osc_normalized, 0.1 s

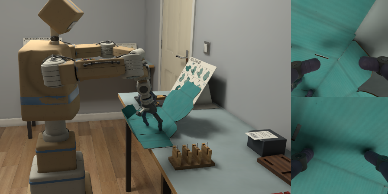R 487 -59 19, 28 18 -94, -52 86 1, 73, tips 0 -45 146, 0 44 146. L 514 160 51, 10 -35 -93, 90 43 -7, 49, tips 0 33 131, 0 -33 131. Base. Camera 82 -1463 589, 24 93 -27, 97 -24 2

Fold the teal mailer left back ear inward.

[0.000, 0.000, 0.000, 0.000, 0.000, 0.000, -0.21, 0.000, 0.006, 0.002, 0.000, 0.000, 0.000, 0.061, -0.038, -0.058, 0.006, 0.001, 0.044, 0.23, 0.000, 0.000, 0.000, 0.000, 0.000, 0.000, 0.000, 0.000, 0.000]
